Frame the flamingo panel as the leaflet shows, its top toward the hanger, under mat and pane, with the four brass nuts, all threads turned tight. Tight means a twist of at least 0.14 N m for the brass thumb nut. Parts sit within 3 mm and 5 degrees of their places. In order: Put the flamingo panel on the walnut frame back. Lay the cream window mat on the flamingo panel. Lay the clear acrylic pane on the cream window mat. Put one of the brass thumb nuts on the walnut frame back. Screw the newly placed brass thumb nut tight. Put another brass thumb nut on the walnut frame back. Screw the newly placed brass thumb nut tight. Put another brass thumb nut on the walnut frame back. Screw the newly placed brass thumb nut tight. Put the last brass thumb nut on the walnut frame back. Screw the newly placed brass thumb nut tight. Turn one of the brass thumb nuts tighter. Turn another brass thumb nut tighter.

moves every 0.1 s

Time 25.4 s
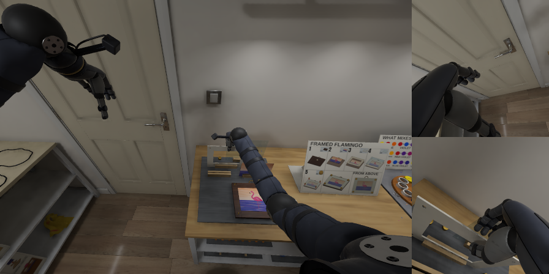C542 R532656404500600507503493600020t515529624i521564626m505565625r487565622l472567609e559619301 L426559353500600500528500404096t515512623i521394624m504394625r487393622l472396602e386547275

R500507499
hold
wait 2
Rt500505500i500494500m499495500r500495500l500495500
hold
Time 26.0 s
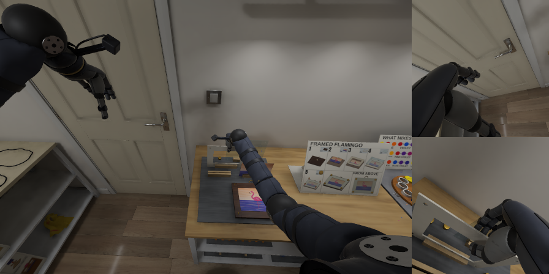C542 R532657404500600507503493600018t515530625i521563626m504563625r487564622l472566609e559620301 L426559353500600500528500404096t515512623i521394624m504394625r487393622l472396602e386547276

Rt500505500i500494500m500495500r500494500l500495500
Rt500505500i500494500m500494500r500494500l500494500
Rt500505500i500494500m500494500r500494500l500495500
Rt500505500i500493500m500494500r500494500l500494500
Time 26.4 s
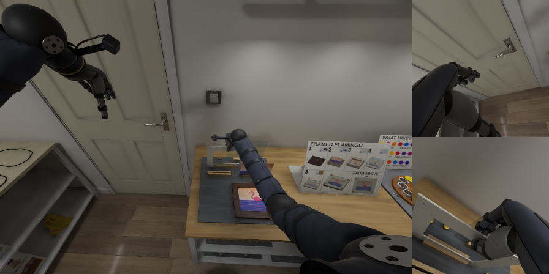C542 R532657404500600507503493600004t515537625i521555626m504556626r487556622l472558609e559620301 L426559353500600500528500404096t515512623i521394624m504394625r487393622l472396602e386547275

Rt500505500m500495500r500495500l500495500
Rt500505498i500496498m500498499r500494500l500493500
R500500500t502517493i499491496m500497497r501497499
Rt503528486i498486493m501494496r501495498
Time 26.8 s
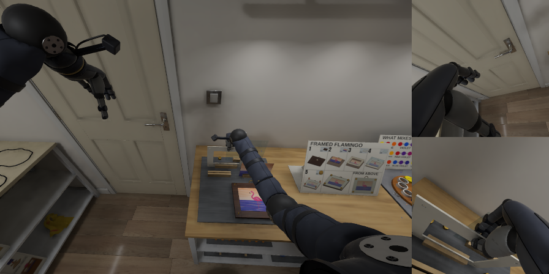C542 R532657404500600507503493600000t515538625i521551625m504552625r487551623l472551610e559620301 L426559353500600500528500404096t515512623i521394624m504394625r487393622l472396602e386547276

Rt504532484i498485493r501494497l501498499
Rt504530485m501494497r501495497l502497499
Ri502484493r501494497
Rr501495498
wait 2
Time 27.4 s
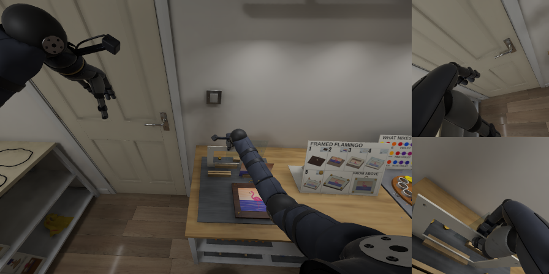C542 R532657404500600507502493600000t515539624i517551625m505552624r487551622l472551610e559619301 L426559353500600500528500404096t515512623i521394624m504394625r487393622l472396602e386547275

R500489500
R500477500
R500464500
R500455500
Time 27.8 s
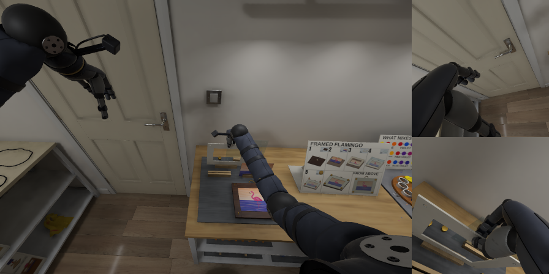C542 R532648404500600507502493600000t515540624i517552625m505552625r487551622l473550610e559618302 L426559353500600500528500404096t515512623i521394624m504394625r487393622l472396602e385547275

R500450500t503529486r501494497l499498499
R500451498t501527487i502480491r500498499l500499500e503487514
R503453493498500500500i502478490
R507457486495499500500t498525488
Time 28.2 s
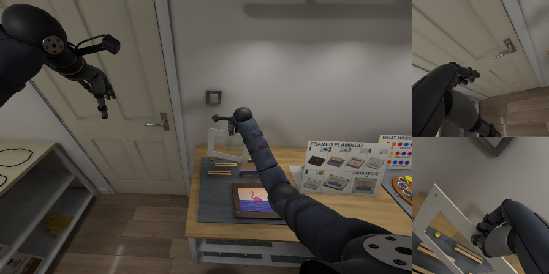C542 R533627402500600506503494600000t519542623i521554626m505552624r487548621l473548609e561613307 L426559353500600500528500404096t515512623i521394624m504394625r487393622l472396602e386547275

R513470473490494500500i498479490
R517482463487487499500
R518491462486481499500
R515495466487476498500t496526487i497481491m500495498
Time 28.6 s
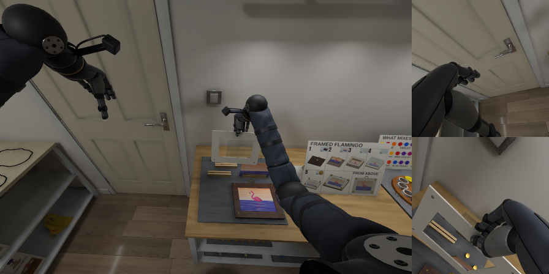C542 R539618388502600491486510599000t519541624i522554626m505552624r487548621l473548609e567612308 L426559353500600500528500404096t515512623i521394624m504394625r487393622l472396602e386547276

R513498470488474497500
R512499472489473496500
R511500473490473496500i495483492r501495498e522491500
R510501473490473495500e532485500
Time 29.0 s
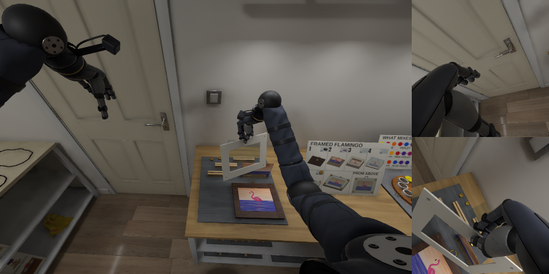C542 R545617375514597478451526583000t519541624i525553626m505552625r487550622l473548609e576609307 L426559353500600500528500404096t515512623i521394624m504394625r487393622l472396602e386547275

R510503473491474494500e538480500
R510504474491474493500e538477499
R509506474492474492500t495527486r502494497e535475499
R508508475493474492500e532474498
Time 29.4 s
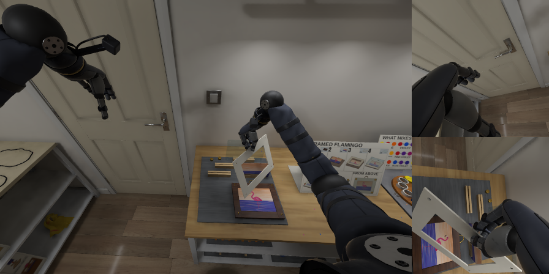C542 R549618364534591476427541555000t518541624i526553626m505552625r487550622l473548609e591600307 L426559353500600500528500404096t515512623i521394624m504394625r487393622l472396602e385547275

R508509475494474491500e529474498
R508510476495474491500e526473498
R508512476496474491500e522474498
R508513476496474490500e517480497
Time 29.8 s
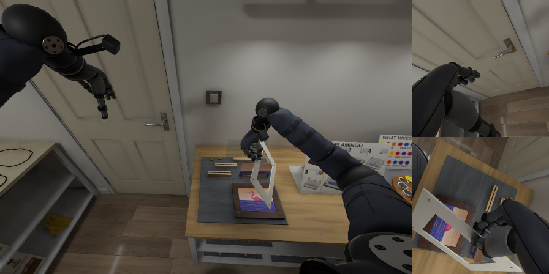C542 R553622354554583488419555521000t518540624i525553626m505552625r488550622l473548609e603588306 L426559353500600500528500404096t515512623i521394624m504394625r487393622l472396602e386547275

R508514477498474490500e511490496
R507515477499474490500i494482492
R507517478500474490500
R507518479501474490500
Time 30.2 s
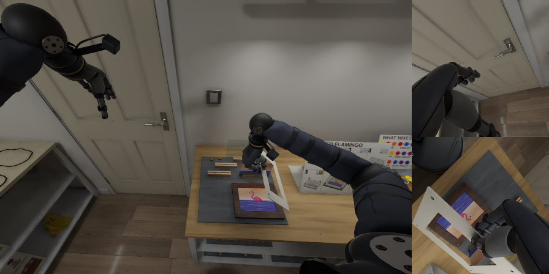C542 R557628345567574511427568489000t517541623i521554626m504552625r488548621l473548609e607586304 L426558353500600500528500404096t515512623i521394624m504394625r487393622l472396602e386547275

R507520479502475490500t496526487i498478490r501496498
R507521479503475490500
R507522480505474490500
R507523481506474491500
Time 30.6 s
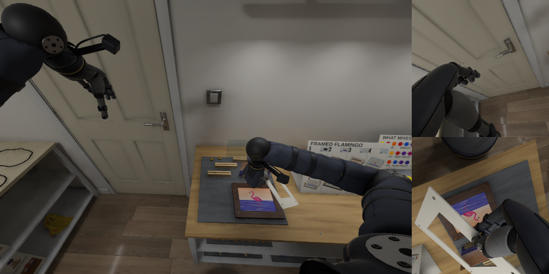C542 R560637338567562541447579468000t517541624i522554626m504552625r488548621l473548609e611586299 L426558353500600500528500404096t515512623i521394624m504394625r487393622l472396602e385547275

R508524482506474492500
R508526483507474493500
R507528484508474494500
R508529485508475494500
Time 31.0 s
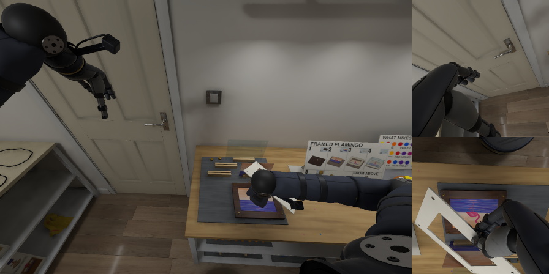C542 R563648332551549571471587461000t517541624i522554626m504552625r488548621l473548609e617586292 L426558353500600500528500404096t515512623i521394624m504394625r487393622l472396602e386547276

R508530486509475495500
R508531487510474496500
R508532488510474497500
R507532490510475497500
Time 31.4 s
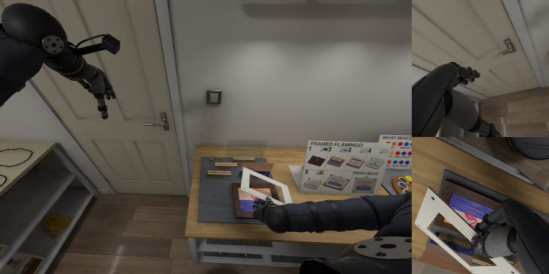C542 R565661327523535591491594467000t517541624i522554626m504552625r488548621l473548609e622584284 L426558353500600500528500404096t515512623i521394624m504394625r487393622l472396602e386547275

R506527492508480498500t496526487r500497498
R504519495505486499500
R502509498502492500500
hold
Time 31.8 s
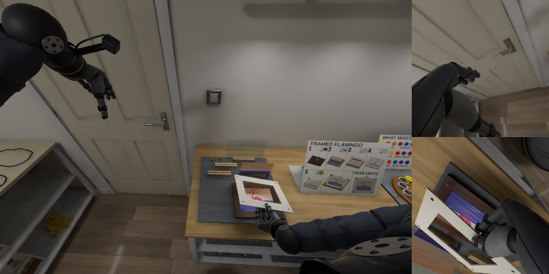C542 R566669325502527596500596473000t516541624i522554626m504552625r487549621l473548609e623584281 L426558353500600500528500404096t515512623i521394624m504394625r487393622l472396602e385547276

hold
R500500500
R500501501
R500505504499499497500
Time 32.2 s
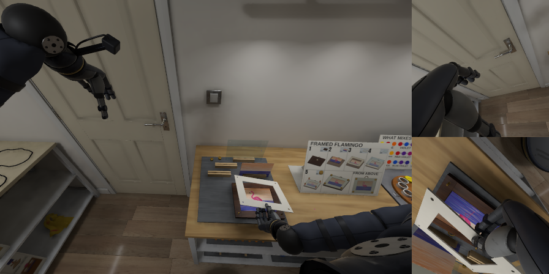C542 R566669325502527596500596473000t516541624i522554626m504552625r487549621l473548609e623584281 L426558353500600500528500404096t515512623i521394624m504394625r487393622l472396602e386547276

R500508507497498494500
R500510509495497493500
R500510510495497492500
R500510509495497493500
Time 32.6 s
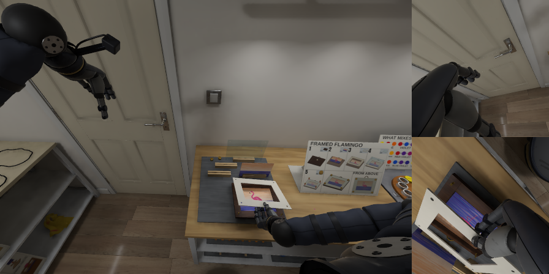C542 R566674328501532595510594468000t516541624i522553626m504552625r487549621l473548609e621587283 L426558353500600500528500404096t515512623i521394624m504394625r487393622l472396602e386547275

R500508507496498494500
R500505504498499496500
hold
hold
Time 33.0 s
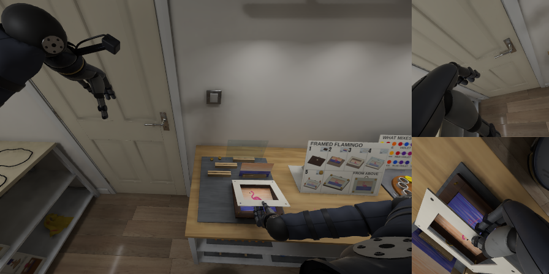C542 R567676330501536593517592465000t516541624i522553626m504552625r487549621l473548609e619589284 L426558353500600500528500404096t515512623i521394624m504394625r487393622l472396602e386547275

hold
R499504500
R500508500t495526487i497478489m500496498
R500511499
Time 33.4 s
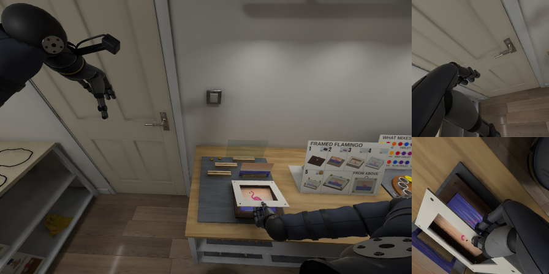C542 R566678330501536593517592464000t516541624i522553626m504552625r487549621l473548609e619590285 L426558353500600500528500404096t515512623i521394624m504394625r487393622l472396602e386547276

R500511498
R500512497
R500513497499500500500
R500512496498500500500
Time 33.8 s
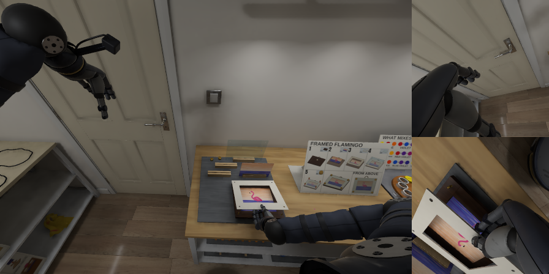C542 R566683330501536593517592464000t516541624i522553626m504552625r487549621l473548609e617593284 L426558353500600500528500404096t515512623i521394624m504394625r487393622l472396602e385547276

R500509497
R500506498499500500500
hold
hold
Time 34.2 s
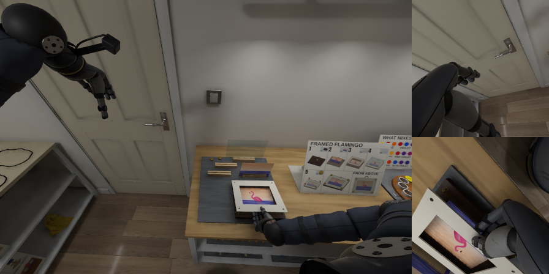C542 R566686329501537593517591463000t516541624i522553626m504552625r487549621l473548609e616595284 L426558353500600500528500404096t515512623i521394624m504394625r487393622l472396602e386547275

hold
R500498500t497513495i498489496m500498499r501498499
R500497500t500499500i500499500m500499500r500499500
R500497498t500498500i500501500m500501500r500501500l500502500
R500499496t500497500i501504500m500503500r500503500l500503500
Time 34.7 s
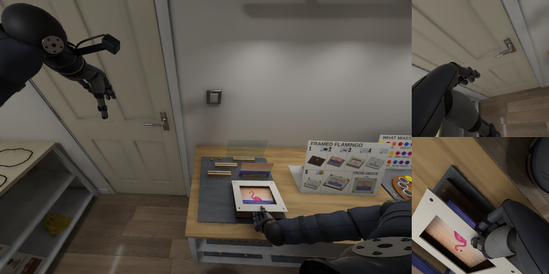C542 R566685328501538593517591463000t517538624i522554627m504552625r487550622l474548609e617594284 L426558353500600500528500404096t515512623i521394624m504394625r487393622l472396602e386547275

R500500495t499497500i501507501m500504500r500503499l499504500
R500500495t499494500i500511501m500508500r500507499l499510501
R500500495t499496500i499504499r500508500l499512501
R500500495r500508501l500509500
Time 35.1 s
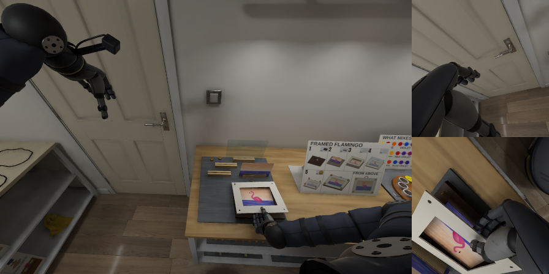C542 R566685326501538593517591463013t516533624i522563627m504560625r487557621l473558610e617594284 L426558353500600500528500404096t515512623i521394624m504394625r487393622l472396602e386547276

Rl500505499
Ri499499499
hold
Rl500501500
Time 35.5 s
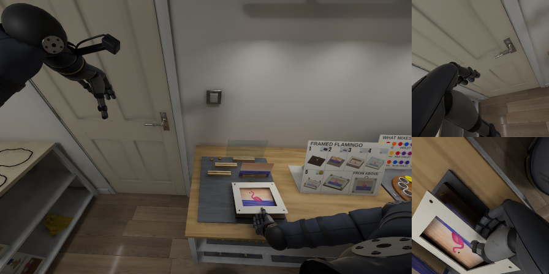C542 R566685326501538593517591463014t515533624i521562625m504561625r487562622l473563609e617594283 L426558353500600500528500404096t515512623i521394624m504394625r487393622l472396602e386547275

Rt500499500
hold
R500503499499502503500
R500507499498503506500
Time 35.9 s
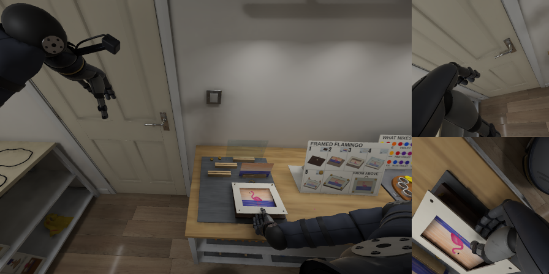C542 R566686325502539592513591462014t515532624i521562625m504561625r487562622l473564609e617594283 L426558353500600500528500404096t515512623i521394624m504394625r487393622l472396602e386547275

R500508499497503507500
R500508499497503507500
R501508499497503507500
R501508499496503506500
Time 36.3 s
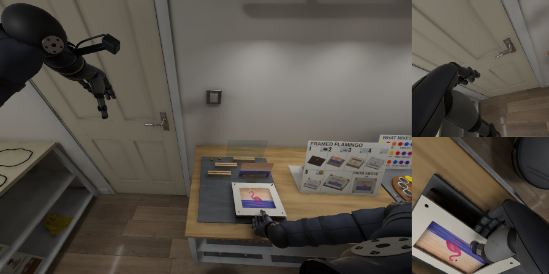C542 R566690325502543590502590457015t515532624i521562625m504561625r487562622l473564609e618594283 L426558353500600500528500404096t515512623i521394624m504394625r487393622l472396602e385547275

R501506498495502504500
R500503497494501502500
R500503496495500500500
R499503495497500500500
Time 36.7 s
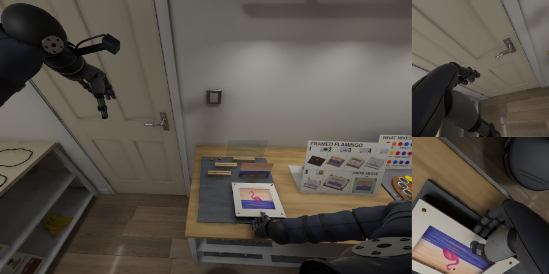C542 R567693323502549587499587451015t515532624i521561625m504561625r487562622l473564609e618593283 L426558353500600500528500404096t515512623i521394624m504394625r487393622l472396602e386547275

R499502494
R500500492
R500496490499500500500
R500492490498500500500
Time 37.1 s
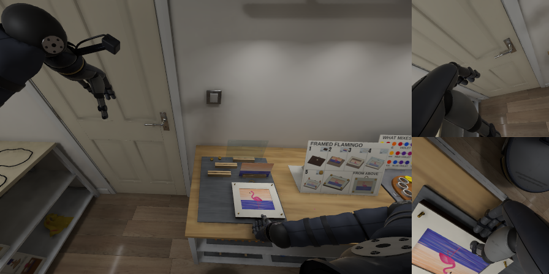C542 R566692320502551586499586449015t515532624i521561625m504561625r487562622l473564609e618592283 L426558353500600500528500404096t515512623i521394624m504394625r487393622l472396602e385547276

R500490490498500500500
R500490491498500500500
R500493494
hold
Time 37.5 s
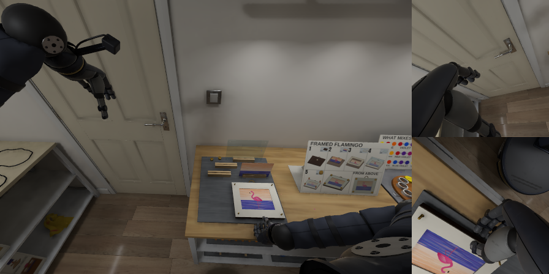C542 R566688317502553585499585447015t515532624i521561625m504561625r487562622l473564609e620589282 L426558353500600500528500404096t515512623i521394624m504394625r487393622l472396602e386547276

hold
hold
R499490505497506500500t500497500i500503500m500503500r500503500l500503500
R498479510494513501500
R497465517490521502500
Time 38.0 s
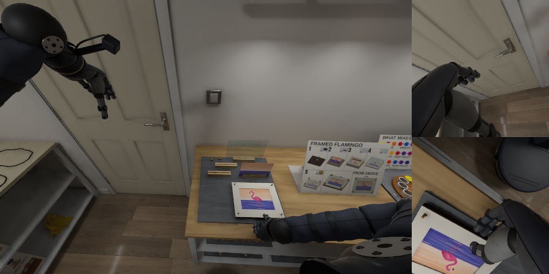C542 R566684319509556582493583444019t515530624i521564625m504564625r487564622l473566609e620588284 L426558353500600500528500404096t515512623i521394624m504394625r487393622l472396602e385547276

R496457522486527503500
R495457527485532505500
R496461530485534507500
R496465533486535510500
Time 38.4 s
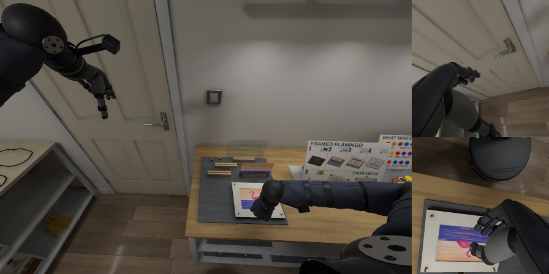C542 R566667328536573558461568438020t515529624i521564625m504564625r487565622l473567609e620581290 L426558353500600500528500404096t515512623i521394624m504394625r487393622l472396602e386547276

R497468535488536511500
R498471536490536512500
R499473537492536513500
R499476538494536513500
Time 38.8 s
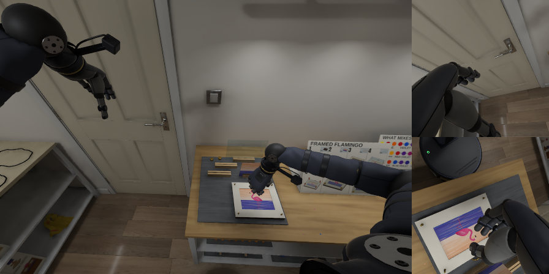C542 R565655343543588522422548461020t515529624i521564625m504564625r487565622l473567609e618579294 L426558353500600500528500404096t515512623i521394624m504394625r487393622l472396602e385547275

R499478539496536514500
R500480540498536514500
R501482541500536513500
R501484542501536513500
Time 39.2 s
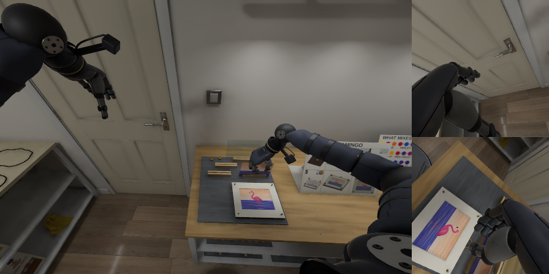C542 R564646359529596498405529508020t515529624i521564625m504564625r487565622l473567609e616579297 L426558353500600500528500404096t515512623i521394624m504394625r487393622l472396602e385547275

R500486543503536512500
R500489544505536510500
R500491545506537509500e496499505
R500493547508537508500e493502507
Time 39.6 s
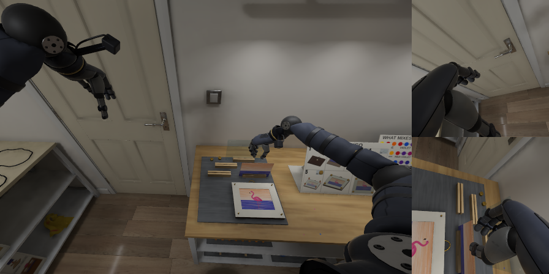C542 R564641378509599492420512559020t515529624i521564625m504564625r487565622l473567609e614580299 L426558353500600500528500404096t515512623i521394624m504394625r487393622l472396602e385547275

R499496548508537506500e488508510
R499500549508538505500e483510514
R498501551508538503500
R497503551507535501500
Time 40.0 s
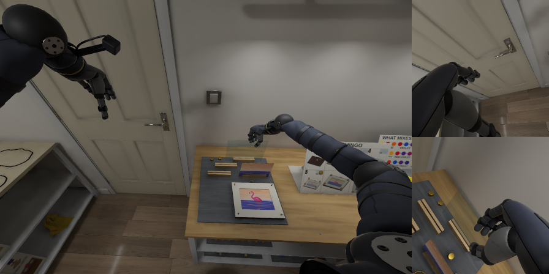C542 R563641400499600501465499594020t515529624i521564625m504564625r487565622l473567609e606584305 L426559353500600500528500404096t515512623i521394624m504394625r487393622l472396602e385547276

R496505547506532500500
R497504536504524499500
R498502523503516498500
R500501511502508498500
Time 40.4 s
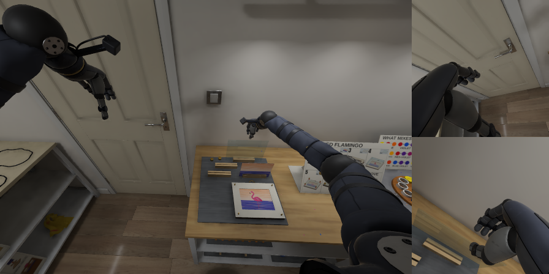C542 R562642416499600506501494600020t515529624i521564625m504564625r487565622l473567609e593588314 L426559353500600500528500404096t515512623i521394624m504394625r487393622l472396602e386547275

hold
hold
hold
R500507500
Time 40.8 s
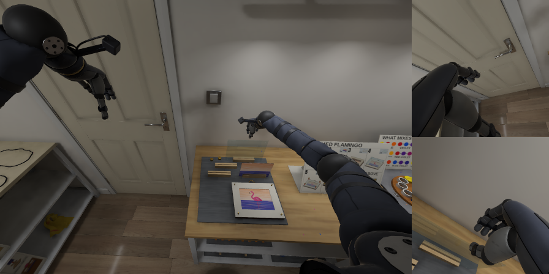C542 R562642417500600507503493600020t515529624i521564625m504564625r487565622l473567609e591588315 L426559353500600500528500404096t515512623i521394624m504394625r487393622l472396602e385547276

R500515500
R499520499
R500522499
R501520499
